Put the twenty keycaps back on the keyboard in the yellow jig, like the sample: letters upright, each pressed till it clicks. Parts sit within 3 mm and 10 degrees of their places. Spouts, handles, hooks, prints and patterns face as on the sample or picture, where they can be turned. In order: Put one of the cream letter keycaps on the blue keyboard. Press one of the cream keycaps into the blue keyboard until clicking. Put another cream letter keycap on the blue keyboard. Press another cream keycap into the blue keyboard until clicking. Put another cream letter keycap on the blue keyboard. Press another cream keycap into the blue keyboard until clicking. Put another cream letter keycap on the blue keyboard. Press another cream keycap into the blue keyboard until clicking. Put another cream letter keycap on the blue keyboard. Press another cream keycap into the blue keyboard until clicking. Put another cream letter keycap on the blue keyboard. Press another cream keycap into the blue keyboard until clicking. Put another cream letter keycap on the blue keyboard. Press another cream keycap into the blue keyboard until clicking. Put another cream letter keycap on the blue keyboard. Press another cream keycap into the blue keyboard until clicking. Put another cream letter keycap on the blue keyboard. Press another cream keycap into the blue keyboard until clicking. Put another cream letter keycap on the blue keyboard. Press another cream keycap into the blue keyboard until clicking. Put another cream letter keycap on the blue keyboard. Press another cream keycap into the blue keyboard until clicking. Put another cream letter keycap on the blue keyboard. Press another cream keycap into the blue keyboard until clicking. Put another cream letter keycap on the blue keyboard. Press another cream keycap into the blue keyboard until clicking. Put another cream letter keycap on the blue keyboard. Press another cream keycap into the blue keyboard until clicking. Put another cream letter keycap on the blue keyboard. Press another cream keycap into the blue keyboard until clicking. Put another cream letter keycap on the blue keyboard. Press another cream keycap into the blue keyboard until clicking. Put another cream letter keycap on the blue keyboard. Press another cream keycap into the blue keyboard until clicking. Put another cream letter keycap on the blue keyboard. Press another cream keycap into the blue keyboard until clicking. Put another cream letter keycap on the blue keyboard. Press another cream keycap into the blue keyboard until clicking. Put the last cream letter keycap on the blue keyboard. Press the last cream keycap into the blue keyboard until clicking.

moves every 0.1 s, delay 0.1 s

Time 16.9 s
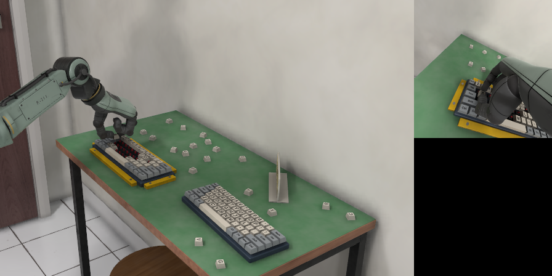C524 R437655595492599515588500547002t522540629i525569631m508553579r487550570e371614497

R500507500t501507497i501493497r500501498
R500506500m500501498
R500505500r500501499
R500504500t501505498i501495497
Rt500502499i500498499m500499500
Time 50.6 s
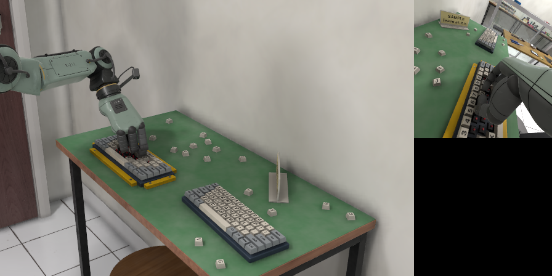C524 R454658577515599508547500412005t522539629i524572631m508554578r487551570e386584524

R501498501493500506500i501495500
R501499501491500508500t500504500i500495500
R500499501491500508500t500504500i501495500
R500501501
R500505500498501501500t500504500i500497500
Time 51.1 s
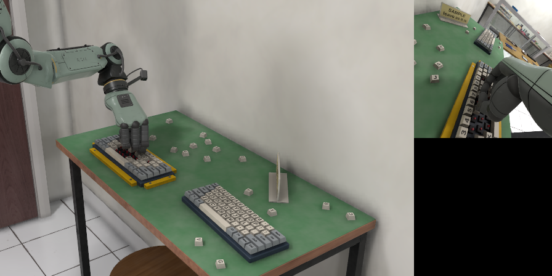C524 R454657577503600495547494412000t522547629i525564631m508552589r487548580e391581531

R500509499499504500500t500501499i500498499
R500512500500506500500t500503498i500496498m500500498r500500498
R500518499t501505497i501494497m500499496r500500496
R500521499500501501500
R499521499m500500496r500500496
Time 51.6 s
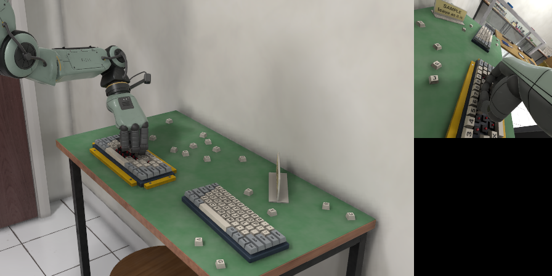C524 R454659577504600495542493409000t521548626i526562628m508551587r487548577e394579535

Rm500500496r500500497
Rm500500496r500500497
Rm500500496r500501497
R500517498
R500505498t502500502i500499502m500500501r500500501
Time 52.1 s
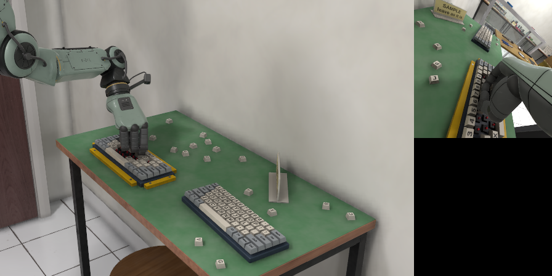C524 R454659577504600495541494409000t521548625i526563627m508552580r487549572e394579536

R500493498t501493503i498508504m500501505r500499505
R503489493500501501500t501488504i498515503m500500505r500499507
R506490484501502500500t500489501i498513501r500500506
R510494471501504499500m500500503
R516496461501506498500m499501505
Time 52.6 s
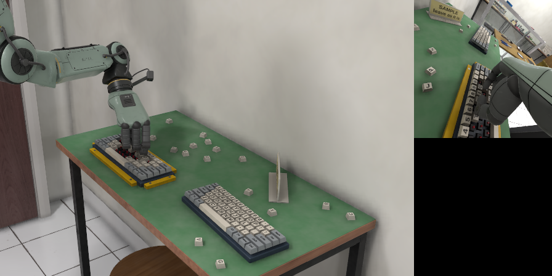C524 R456655572503600496540495408008t522536629i523576630m508552585r487548579e393581531

R520498455501507498500t500499500
R522500452501508498500
R522501450501508497500
R522501450501508497500
R521501449501508497500
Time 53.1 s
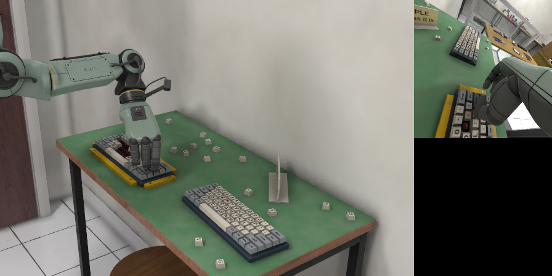C524 R467655546506600498526496404011t522535628i523578630m508552590r487549580e390584519

R522502450501508497500
R522503451501507496500
R522503451501507496500
R521503450500508497500
R522503450500508497500
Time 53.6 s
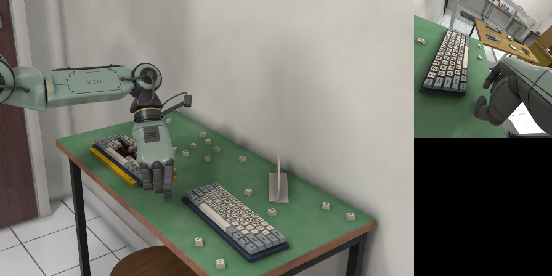C524 R478656518510599500512499401011t522535628i523578630m508552590r487549580e389585511

R522504450500508496500
R522505451500508496500
R521505454500508497500
R519505459500507497500
R514506469499505498500
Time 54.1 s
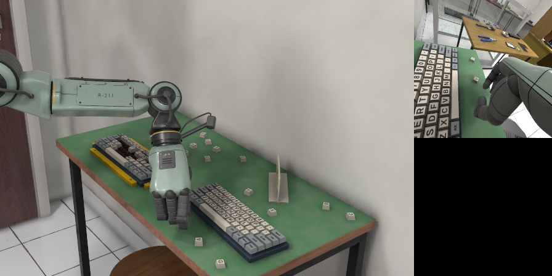C524 R490658492515599500497501400011t522535628i523578630m508552590r487549580e394584508

R509505480499503498500
R505503491
hold
hold
hold
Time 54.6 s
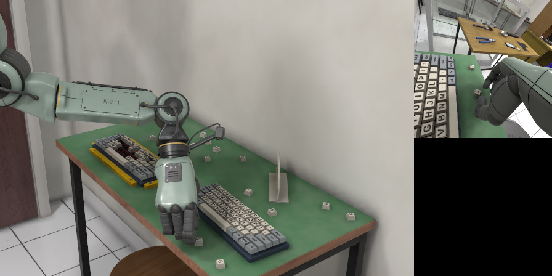C524 R493660484517599499493500400011t522535628i523578630m508552590r487549580e398584506

R503504497
R506508495500499500500t500501500i500498500
R506508496i500499500
R504506499t500503499i500497499m500500498r500500498
R501504500t500502500i500498500m501500500r500499500
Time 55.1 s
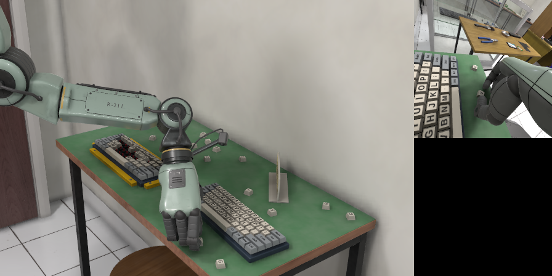C524 R495663483517599499494500400010t522536628i523577630m508552590r487549580e401583506

Rt500501500i500499500r500499500
Rt500502499i500498499m500500497r500501498
Rt500501500i500497500m499500500r500501501
Rt500503501i501496501r500500501
Ri501496501m500500502
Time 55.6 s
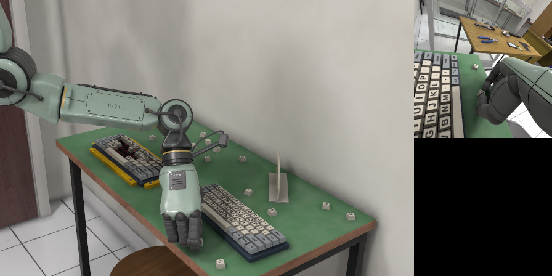C524 R495664483517599499494500400005t523539628i524573630m508552588r487549579e401583506

Rt500503500i501496500
Rt500503500i500498500
Rt500500499i500499499
Rt500502498i500497498m500500497r500500497
R500500500m500500496r500500496
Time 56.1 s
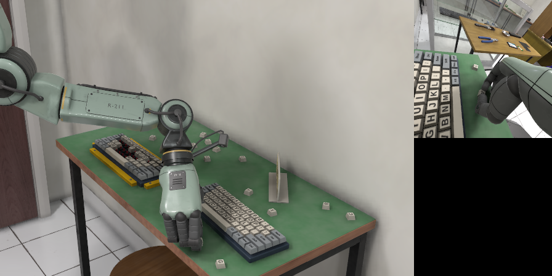C524 R495664483517599499494500400001t522541629i525570631m508552589r487548579e401583506

R499499501t500503499i500496499m500500496
R496496506500499500500m500500496r500500497
R492493513500498500500m500500496r500500497
R486491525500496500500m500500496r500500497
R480490535500494500500m500500497r500501497
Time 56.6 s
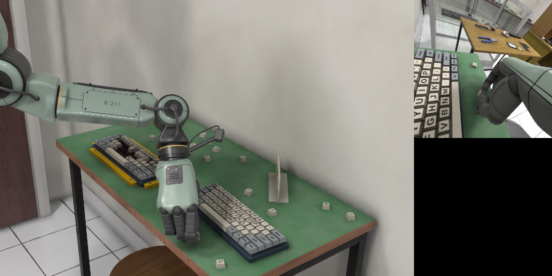C524 R493662487517599499496500400002t522540629i524570631m508552582r487548573e399583507

R475491541500493500500
R474491545500493500500
R473492547500492500500m500501499r500501499
R473493547501492501500
R473494546501492501500
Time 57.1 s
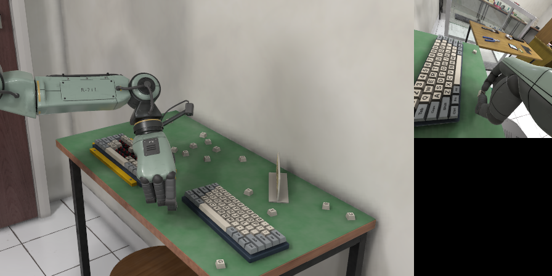C524 R479657511518598501510499401002t522540629i524570631m508553579r487550571e385586508

R473494547501492501500
R473495547501492501500
R473495547501492501500
R473496547501492501500
R473496548501492501500
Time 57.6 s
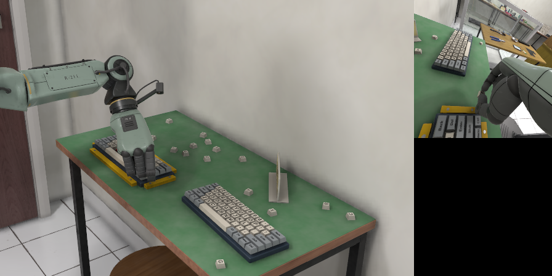C524 R465653537517599503525499403002t522540629i524569631m508553579r487550570e380586507

R473497548501492501500
R473497547501492501500
R473498547501492501500
R473499548501492501500
R475502545501493501500
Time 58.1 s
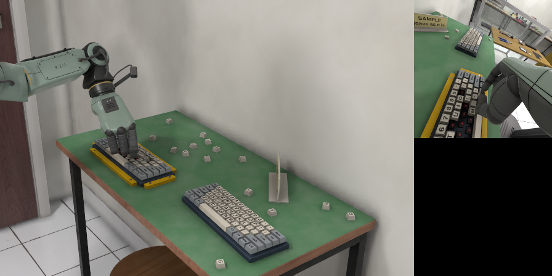C524 R450652563516598506539499408002t522540629i524569631m508553579r487550570e381586512

R478504541501494501500
R483506530501495501500
R490507518501496501500t501504499i501496498
R496505508
R499502502
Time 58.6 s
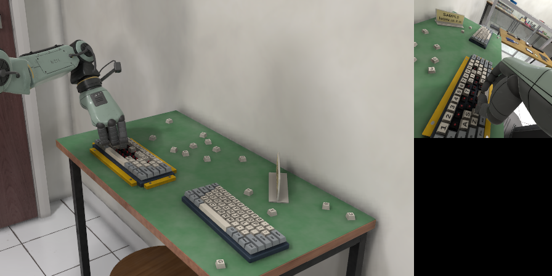C524 R441654579515598508547500412002t522541629i524569631m508553579r487550570e382584521

hold
hold
R500503500t500506497i501494497m500500499r500501499
R500506500t500507497m500500498r500501498
R500507500
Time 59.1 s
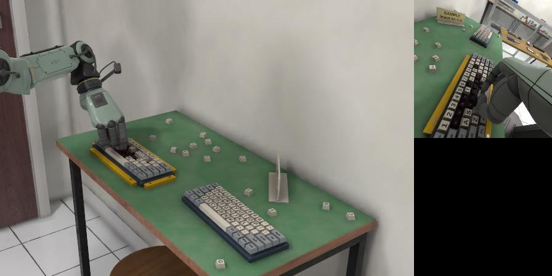C524 R441655579515599508547500412001t522541629i525569631m508553578r487551570e382584521

R500506500t501507497m500500498
R500505500r500500499
R500504500t501505498i501495498
Rt500502499i500498499m500500501
Rt500499500i500501500r500500501
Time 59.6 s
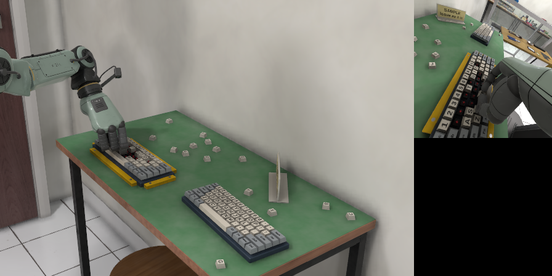C524 R441658579515599508547500412001t522541629i525569631m508553576r487551568e383584522

hold
Rt500498500i500502500
Ri499503500m500499505r500499504
Rt501500500m500499508r500499506
Rm500499508r500499507
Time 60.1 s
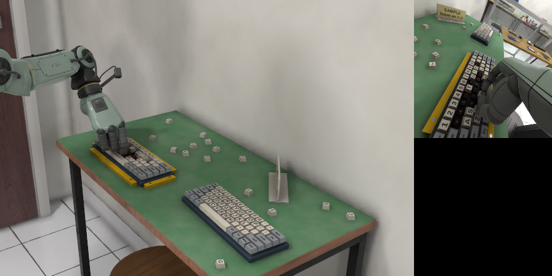C524 R441658579515599508547500412004t522539629i524572631m508553580r487550571e383584522

Rt500501500m500500503r500499506
R500497500m500500503r500499504
R500494500499500501500t500502500i501497500m500500504r500499503
R500495500496500503500t500505500i501494500
R500498501493501506500
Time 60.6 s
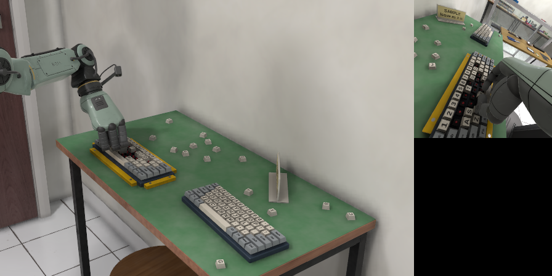C524 R441657579514599507547500412001t522541629i524571631m508552588r487549579e383584522

R500500502491501508500t500504500i500494500
R501500501491500508500t500503500i500495500
R501502500t500504499
R500504500499501501500t500504499i500498499
R499508500500504500500t500501499i500498499
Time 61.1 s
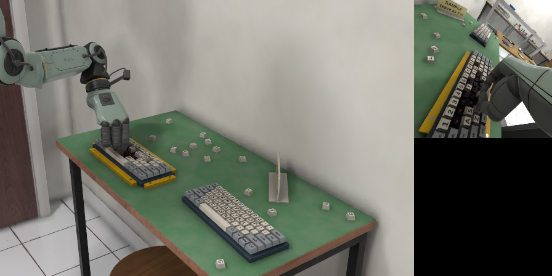C524 R441657579503600495547494412000t522547629i525563631m508552589r487549580e387582531

R499512500500506500500t501501499i501497499m500500498r500500498
R500517500t501502499i501496499m500500497r500500497
R500521499t501504499i501495499m500500496r500500496
R500521499i500494499m500500496r500500496
R500520499499500502500m500500496r500500497
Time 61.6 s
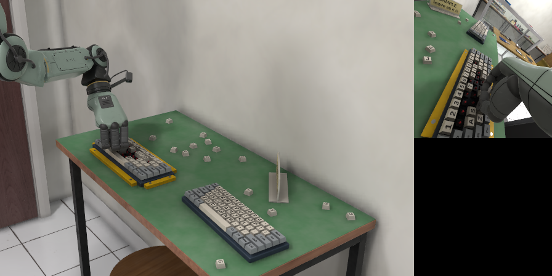C524 R441659579504600495541494409000t522548625i526563627m508552586r487549576e389581534

Rm500500496r500500497
Rm500500496r500501497
R499517499i500495501
R500505499t501500502i500500502m500500501r500500501
R500493498t501493503i499509503m500500506r500499505
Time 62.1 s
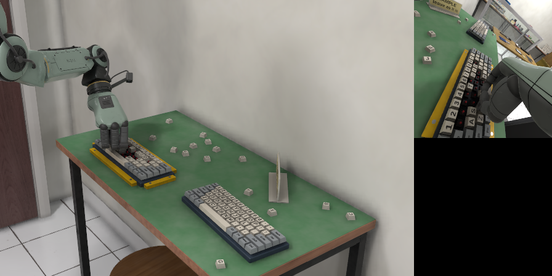C524 R441659579504600495541494409000t522548625i526562627m508552580r487550571e389581534

R503490493t501488503i498515503m500500505r500499507
R507490486500501500500r500500506
R513493474501502499500i499507501m500500505
R519496466502503498500
R523499459501503498500
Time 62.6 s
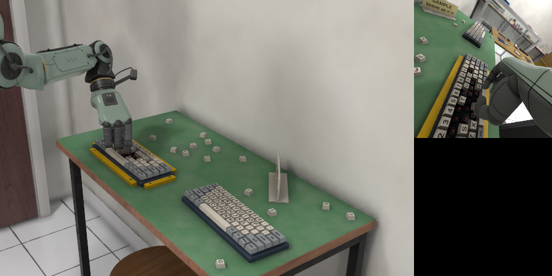C524 R445655571503600495539495408009t523536629i524577631m508552588r487549579e388583528

R525499456501503498500
R526500455501504498500
R525500454501504498500
R526500454501504498500
R526501455500504497500
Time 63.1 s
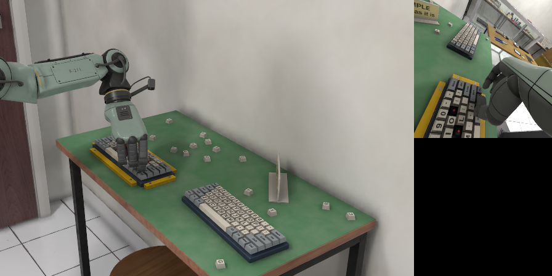C524 R459655547505600498533497406010t523536629i524578631m508552590r487549580e384585514

R526502455500504497500
R526501455501504497500
R526501454501504497500
R526502454500504497500
R526502455500504497500
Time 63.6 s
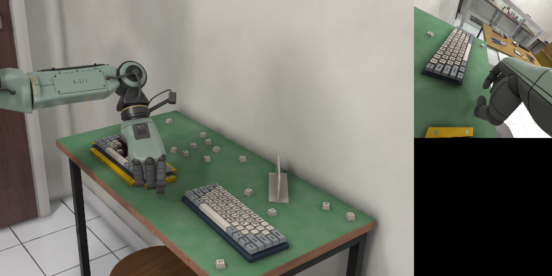C524 R473655522508600500526498403010t523536629i524578631m508552590r487549580e382586508

R526502455500504497500
R526502455500504497500
R526502455500504497500
R526503455500504497500
R527503454500504497500
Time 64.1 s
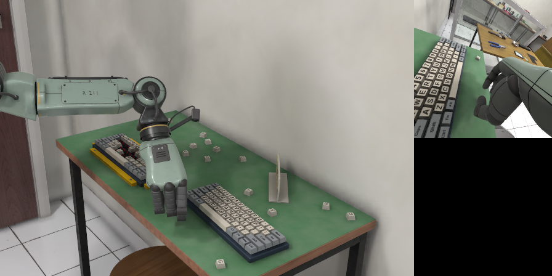C524 R486657496512599501519499402010t523536629i524578631m508552590r487549580e386586506

R527503454500504498500
R526503456500504498500
R524504459500504497500
R522505463500503497500
R517505472500502498500
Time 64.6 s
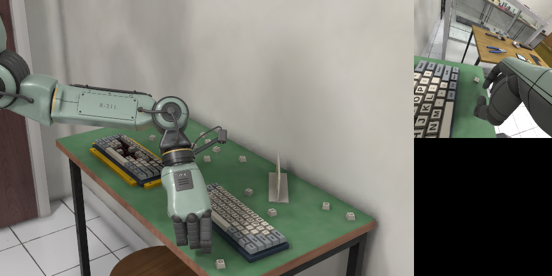C524 R500659472515599502512500401010t523536629i524578631m508552590r487549580e398584504

R511504482500502499500
R505502492
R502500498
hold
hold
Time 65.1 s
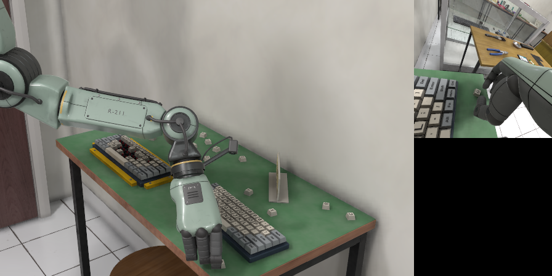C524 R504660465516599502510500400010t523536629i524578631m508552590r487549580e404582501

R504504498
R507508496500499500500t500502500i500498500
R506508497t500502499i500498499
R503507499t500504498i500497498m500500497r500500497
R501504500t500499500i500499500m500501500r500499500
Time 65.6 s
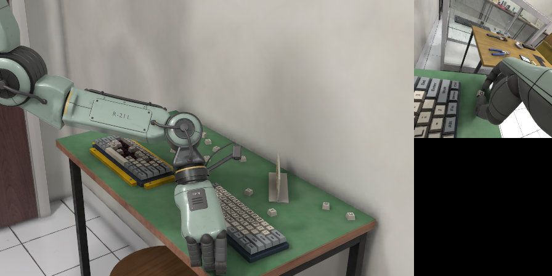C524 R506663464516599502510500401008t523537628i524576630m508552590r487549580e407581501

Rt499500500i500498500m500500499r500499500
Rt500501500i500498500m500500497r500501497
Rt500500501i500499500m500500501r500500501
Rt500503501i500497501r500500502
Rt500504501i501496501
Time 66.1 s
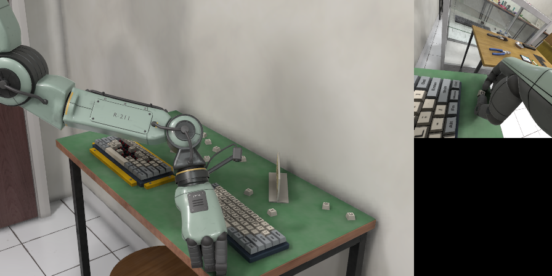C524 R506664464516599502510500401006t522538629i524574630m508552588r487548578e408581501

Rt500504500i501496500
Rt500499499i500499499
Rt500501498i500497498m500500499r500500499
R500500501t500502498m500499496r500500496
R497497507t500503499
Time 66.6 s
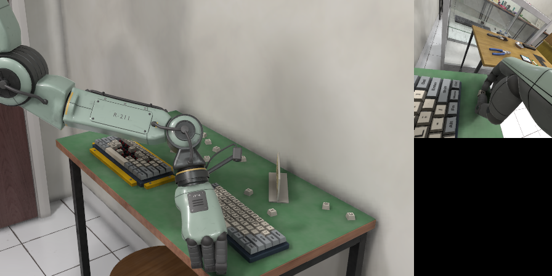C524 R506664464516599502510500401002t522541628i524570630m508552589r487548579e408581501

R493493514500499500500m500500496r500500496
R487492524500497499500i500497499m500500496r500500497
R481492534500496500500m500500496r500500497
R477492541500496500500m500500496r500501497
R476492545500496500500
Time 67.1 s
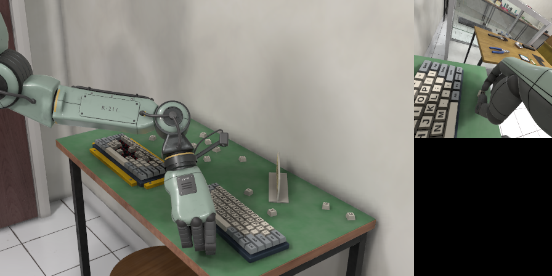C524 R500660477517599502515500401001t522541628i524570630m508552582r487549573e399583503

R476493546500496500500t501504499m500501498r500501498
R476494546500495501500
R475495547501495501500
R475495547501495500500
R475495546501495500500
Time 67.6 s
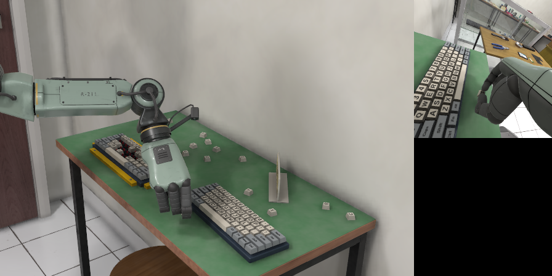C524 R487656502517599503522499403001t523541629i524570630m508553579r487550570e385586506

R475495546501495501500
R476495547501495501500
R475496547501496501500
R475497547501496501500
R475497547501495501500
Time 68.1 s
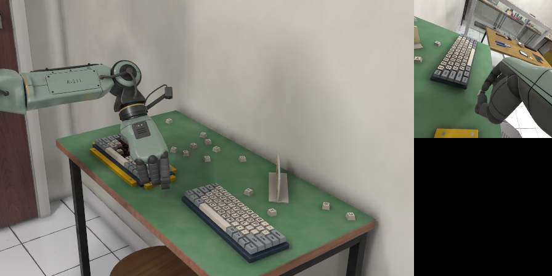C524 R473653528517598504530499405001t523541629i524570630m508553579r487550570e379586506

R476497547501495501500
R476497547501495501500
R475498547501495501500
R475499547501495501500
R475499548501495501500
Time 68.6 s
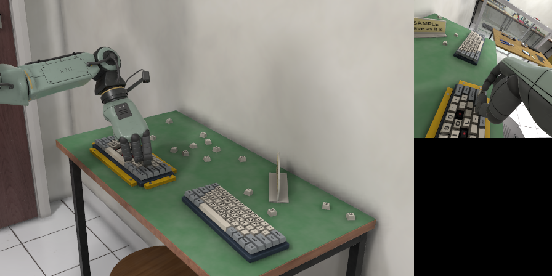C524 R460652554516598506539499408001t523541629i524570630m508553579r487550570e381586510

R475500547500495501500
R477502544500496501500
R480504539501496501500
R486506529501497501500
R491507518
